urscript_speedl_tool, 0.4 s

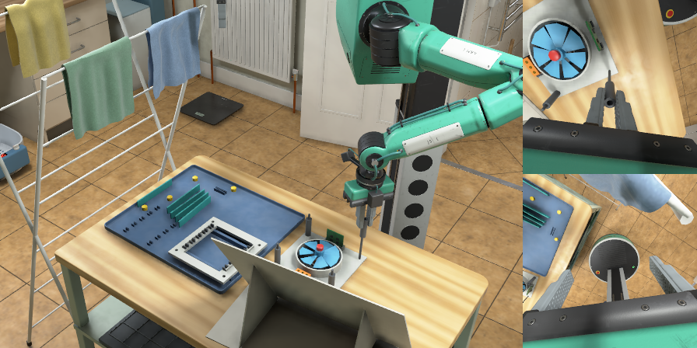R -110 721 1817, 0 100 0, -6 0 100, 110. L 261 1029 1255, 0 100 0, 94 0 34, 15. Base. Camera 2018, 0 58 82, 100 -1 0

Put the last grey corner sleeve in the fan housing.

speedl(in_tool([0.000, 0.000, 0.000, 0.00, 0.00, 0.00]), a=5) # right
rq_move(0) # right
speedl(in_tool([0.001, 0.001, 0.020, 0.00, 0.00, 0.00]), a=5) # left
rq_move(237) # left
set_base([0.000, 0.000, 0.000])
